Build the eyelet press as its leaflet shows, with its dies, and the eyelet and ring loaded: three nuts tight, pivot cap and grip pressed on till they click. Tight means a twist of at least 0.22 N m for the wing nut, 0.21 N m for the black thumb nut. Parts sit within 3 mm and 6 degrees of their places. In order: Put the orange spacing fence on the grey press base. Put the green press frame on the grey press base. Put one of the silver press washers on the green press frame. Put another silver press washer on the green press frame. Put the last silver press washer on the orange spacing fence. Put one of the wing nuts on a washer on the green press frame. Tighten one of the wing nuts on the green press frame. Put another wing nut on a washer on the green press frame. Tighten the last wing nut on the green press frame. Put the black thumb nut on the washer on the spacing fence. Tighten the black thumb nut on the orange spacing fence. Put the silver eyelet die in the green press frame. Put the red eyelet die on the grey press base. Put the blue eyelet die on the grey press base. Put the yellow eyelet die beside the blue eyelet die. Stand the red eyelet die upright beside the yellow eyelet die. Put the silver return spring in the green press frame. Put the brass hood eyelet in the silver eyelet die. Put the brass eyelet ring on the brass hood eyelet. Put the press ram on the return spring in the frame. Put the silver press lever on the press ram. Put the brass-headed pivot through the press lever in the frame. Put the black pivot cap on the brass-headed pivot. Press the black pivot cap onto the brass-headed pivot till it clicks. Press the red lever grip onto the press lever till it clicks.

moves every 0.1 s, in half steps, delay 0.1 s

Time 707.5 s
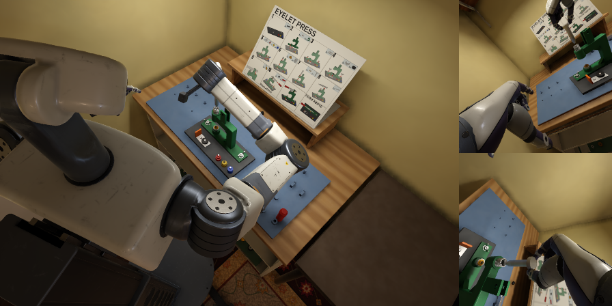C559 R494667413538589524454496589010t515529624i515563625m507545563r490543556l478542551e547659337 L409686411523594525437534431071t515512623i515395623m506456574r490459566l478460559e322667329

hold
hold
hold
hold
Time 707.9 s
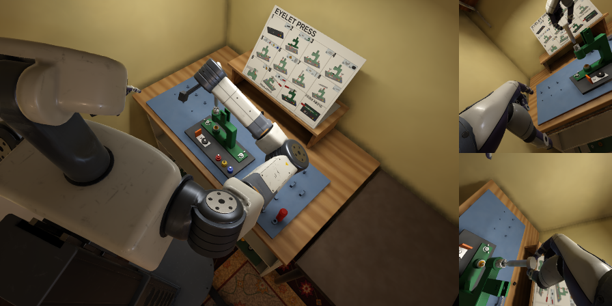C559 R494667413538590523455496589010t515530624i515563625m507545563r490543556l478542551e547659337 L409686411523594525437534431071t515512623i515395623m506456574r490459566l478460559e322667329

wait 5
R502508499501498502500
R502516499500498504500
R502518499
R500512500
